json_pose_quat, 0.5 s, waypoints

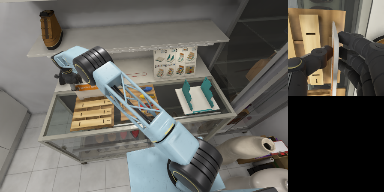R 787 564 1071, 7 5 -100, 99 -8 7, 2, tips 0 -16 176, 30 9 178, 0 9 178, -30 9 178. Base. Head -12 53. Camera 13 189 1870, 59 -12 -80, -20 -98 0
{"arm": {"position": [0.787, 0.564, 1.071], "rotation": [0.005, 0.732, 0.680, 0.043], "gripper": 0.002, "thumb": [0.000, -0.016, 0.176], "index": [0.030, 0.009, 0.178], "middle": [0.000, 0.009, 0.178], "ring": [-0.030, 0.009, 0.178]}, "base": [0.000, 0.000, 0.000], "head": [-0.205, 0.930]}

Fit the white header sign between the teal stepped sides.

{"arm": {"position": [0.788, 0.564, 1.086], "gripper": 0.000, "thumb": [0.000, 0.009, 0.163], "index": [0.030, -0.002, 0.172], "middle": [0.000, -0.003, 0.173], "ring": [-0.030, -0.005, 0.172]}}
